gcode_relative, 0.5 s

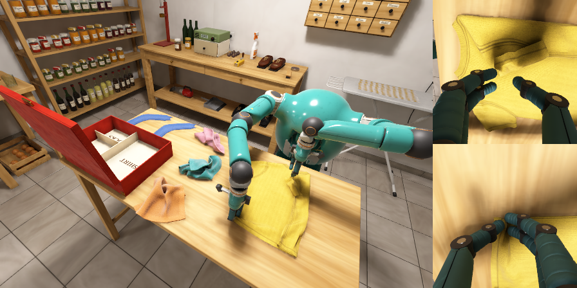R 691 -138 18, 0 2 -100, -100 -7 0, 2, tips 0 -9 145, 12 8 147, -12 11 147. L 397 -2 81, -1 -1 -100, 99 17 -1, 23, tips 0 20 145, 12 -20 146, -12 -20 147. Base. Camera 1116 -7 714, -68 -37 -63, -51 86 5

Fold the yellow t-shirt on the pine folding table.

T1 G91 G1 X0.2 Y-0.4 Z0.0 A0.0 B0.0 C0.0 S0.5
T1 M100 (thumb) 0.0 6.2 -2.9
T1 M100 (index) 0.0 -6.5 -2.4
T1 M100 (middle) 0.0 -5.4 -2.7
T2 G91 G1 X0.0 Y0.0 Z0.0 A0.0 B0.0 C0.0 S22.4
